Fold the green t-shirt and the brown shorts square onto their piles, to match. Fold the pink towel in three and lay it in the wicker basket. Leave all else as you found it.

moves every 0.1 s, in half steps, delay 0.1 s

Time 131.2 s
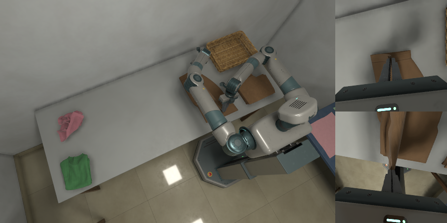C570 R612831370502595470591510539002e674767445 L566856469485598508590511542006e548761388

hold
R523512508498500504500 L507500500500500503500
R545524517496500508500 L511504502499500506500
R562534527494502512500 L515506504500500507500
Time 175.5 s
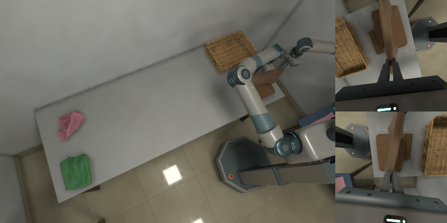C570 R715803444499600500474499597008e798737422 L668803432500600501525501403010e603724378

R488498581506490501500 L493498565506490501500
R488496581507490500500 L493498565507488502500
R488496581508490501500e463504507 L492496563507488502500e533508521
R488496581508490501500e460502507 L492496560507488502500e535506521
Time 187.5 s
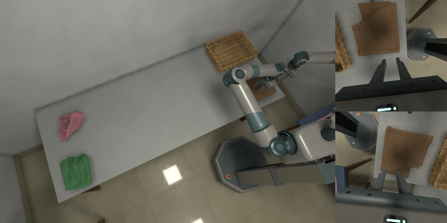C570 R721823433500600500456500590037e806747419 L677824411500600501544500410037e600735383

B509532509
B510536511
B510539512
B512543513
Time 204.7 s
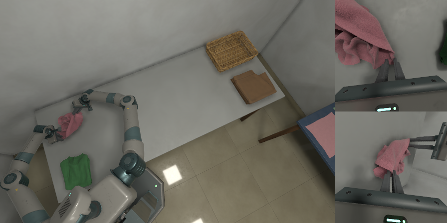C570 R325865376436571471436429471007e445794367 L303878329500600501541501409018e302778249

hold
L501504494498500501495
hold
L501504494500500500493
L501504494499500498493
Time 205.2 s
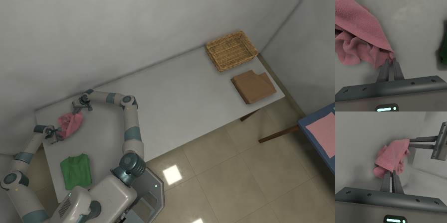C570 R325865376436571471436429471007e445794367 L303877329499600501541501409014e302778249

L501504494499500498495
L501504494499500498495
L501504494500500500495
L501504494500500500495
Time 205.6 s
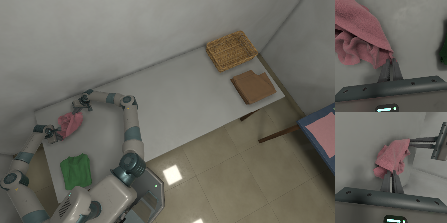C570 R325865376436571471436429471007e445794367 L303878329500600500541500409008e303778249

hold
hold
R505480496 L502490496
R511464495 L502476496
R515450494 L503462498e497476502
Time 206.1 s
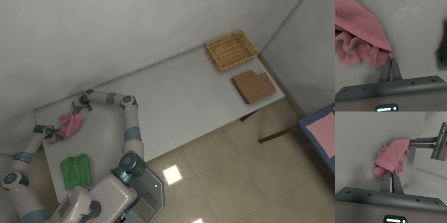C570 R325864376436571471436429471007e447793368 L303877329500600500541500409007e302777249

R518446491 L504452499
R531444487499504496500 L508438501
R545444487497508490500 L514428505
R557442483495512486500e549446519 L518418507
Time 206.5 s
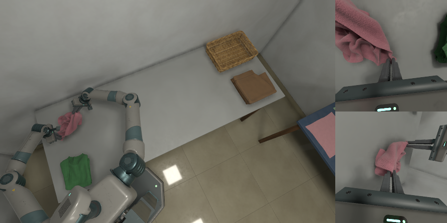C570 R328857375436571471435430471007e451789370 L303870329500600500541500409007e301773248

R560440483494514485500e547444517 L518416507
R561442482494514485500e548446514 L518414507
R561442482494514485500e545448511 L519416506
R563442484494512485500e543454508 L519416506
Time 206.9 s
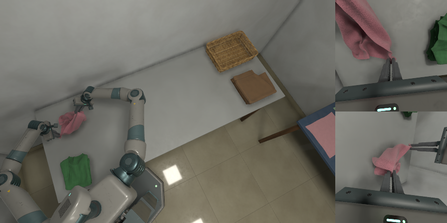C570 R338847373440575474427435478007e460779373 L306857331500600500541500409007e300765249

R563442484494512485500 L519416506
R561442482493512483500 L518416507
R559446482494512485500 L518420507e510456510
R542462486496508488500 L512444503
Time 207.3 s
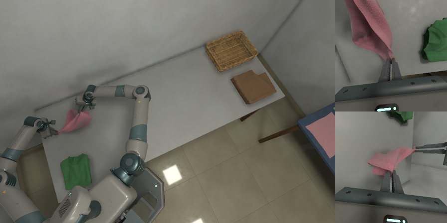C570 R349837370445580476420442488007e471770374 L309841333500600500541500409007e300754249

hold
R506492495
hold
hold
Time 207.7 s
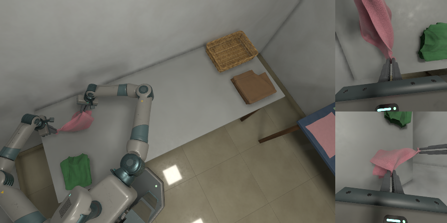C570 R353833369448582476417445490007e473768374 L311836334500600500541500409007e300752250

hold
hold
hold
L501496494
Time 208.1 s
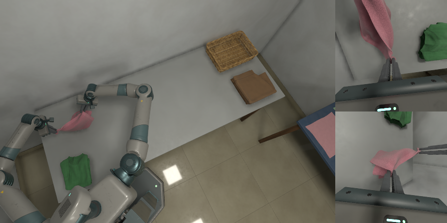C570 R353833369448582476417444490007e473768374 L311836333500600500541500409007e300752250

hold
hold
hold
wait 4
R499496496500502500508 L500492497
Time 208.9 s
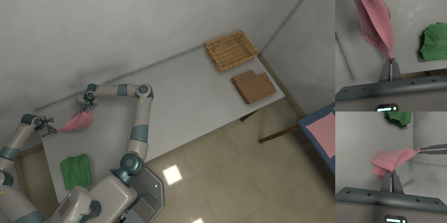C570 R353833369448582476417445490007e473768374 L311836333500600500541500409007e300752249

R499496496500502500523 L500488497
L500484497
R500498497500500500515 L500484497
L500484497
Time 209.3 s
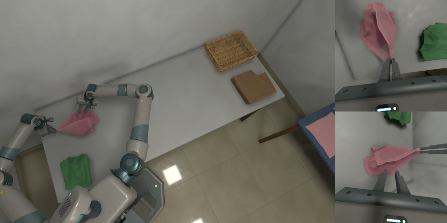C570 R353833369448582477417444491043e473768374 L311834333500600500541500409007e300751249

R502496499 L500480497
R508486504493504500500 L498460494501494502500
R517472513486510501503 L495438494505490504500
R524464519480514500500 L491420492506488505500e494450485
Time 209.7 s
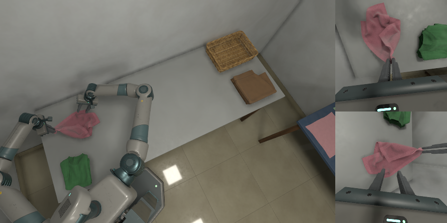C570 R354832370447581475417444493048e473768374 L310830333500600500543501410007e300749249

R527460520477514499500 L491414492506486505500
R527460520477514499500 L490412490504486505500
R525462521477514499500 L491414492504486505500
R525462521478516501500 L490414493505486504500
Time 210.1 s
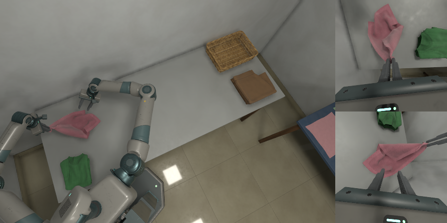C570 R359825374445577469417445509048e479767373 L309814332496600504550505414007e298738245

R523462518477516499503 L490412493506486505500e503450488
R513466511475514496500 L489406488506488505500e503446483
R500470503471512494500 L489400485508488507500e504442482
R488476497468512494500 L489398485509490506500e503442478
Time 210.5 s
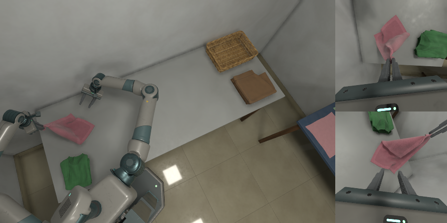C570 R362820377443574464418447523051e481766373 L307801331493600507556510418007e298731243

R485480493467512492500 L489398485509490506500
R484480492467512492500e462502506 L488396487509490506500
R484480492467512492500 L489394485509490506500
R485480493467512492500 L491394484508490507500
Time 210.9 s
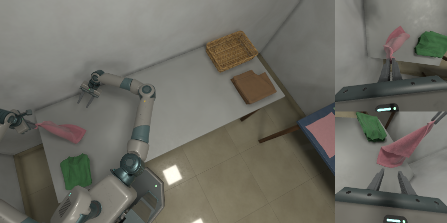C570 R359817377443567453418459540051e476767374 L305781329488599512561517422007e298718236

R485480493466512490500 L491396484508490507500
R485480493466512490500 L489396485509490506500e517448483
R485478493467512492500 L489396485509490506500
R484478492467512492500 L488394484510490507500
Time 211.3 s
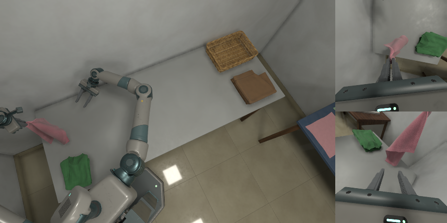C570 R356814376443559444420472553051e471768374 L303764328484597516564523427007e301709232

R487478492467512492500 L488394484509490508500
R487480492467512492500 L488396484509490508500
R484480492467512492500 L489396485509490506500e526454491
R484480492465512493500 L489396485509488506500e527452490
